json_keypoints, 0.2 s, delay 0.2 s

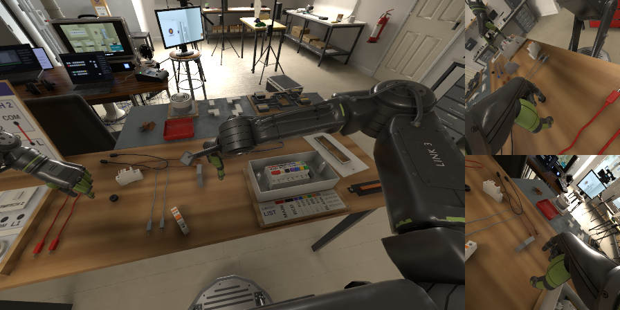R 441 -10 150, -1 0 -100, 94 35 -1, 43, tips 15 7 124, 15 86 126, 7 44 74, -10 40 66, -21 39 60. L 457 430 75, 0 1 -100, 25 97 1, 28, tips 15 -17 124, 15 -77 125, 6 -44 74, -10 -40 66, -21 -39 60. Camera 103 -11 560, 68 -11 -73, -16 -99 0
{"right": {"points": [441.9, -10.1, 269.6, 411.7, -20.7, 149.8, 470.6, 1.0, 149.4], "thumb": [14.8, 7.2, 124.4], "index": [14.8, 86.1, 125.7], "middle": [6.5, 44.0, 73.6], "ring": [-9.8, 40.2, 65.9], "little": [-21.2, 39.2, 59.7]}, "left": {"points": [456.5, 429.2, 194.6, 462.7, 453.4, 74.8, 450.5, 406.5, 74.4], "thumb": [15.4, -16.9, 124.3], "index": [15.4, -76.9, 125.3], "middle": [6.0, -43.7, 74.4], "ring": [-9.7, -40.4, 66.4], "little": [-20.9, -38.8, 60.0]}}

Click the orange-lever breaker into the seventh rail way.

{"right": {"points": [389.4, 67.1, 268.2, 351.2, 72.6, 150.3, 407.8, 100.0, 150.0], "thumb": [14.7, 7.4, 124.4], "index": [14.7, 86.8, 125.7], "middle": [6.6, 44.1, 73.7], "little": [-20.9, 39.2, 59.8]}, "left": {"points": [456.2, 429.3, 195.5, 462.4, 453.6, 75.6, 450.3, 406.5, 75.3], "thumb": [15.4, -16.8, 124.3], "index": [15.4, -77.1, 125.3], "middle": [6.0, -43.7, 74.5], "ring": [-9.7, -40.5, 66.4], "little": [-20.7, -38.8, 60.0]}}
